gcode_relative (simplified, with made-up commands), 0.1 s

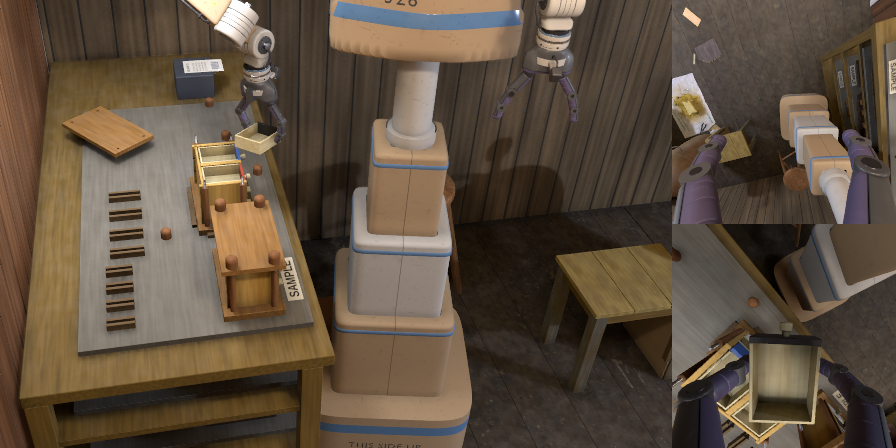R 106 -360 192, -2 6 -100, 49 87 5, 65, tips 0 -41 146, 0 41 146. L 359 195 418, 0 0 -100, 0 -100 0, 126, tips 0 75 146, 0 -74 147. Base. Camera 1759 -211 1205, -79 2 -61, -1 100 4

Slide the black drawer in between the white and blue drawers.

T1 G91 G1 X-1.9 Y1.4 Z-1.9 A-0.1 B0.7 C-1.6 S49.7
